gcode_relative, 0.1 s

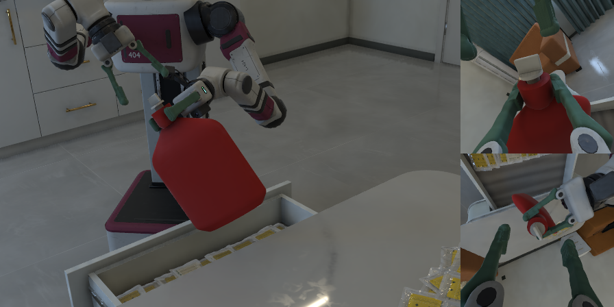R 543 110 805, 14 56 -81, -36 80 49, 89. L 559 154 738, 92 -38 -10, -37 -74 -57, 42. Camera 1640 479 1151, -90 -16 -41, -15 99 -5

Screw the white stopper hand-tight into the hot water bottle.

T1 G91 G1 X0.1 Y0.9 Z-0.1 A0.5 B2.4 C-3.5 S48.9
T2 G91 G1 X0.0 Y0.0 Z0.0 A0.0 B0.0 C0.0 S32.7
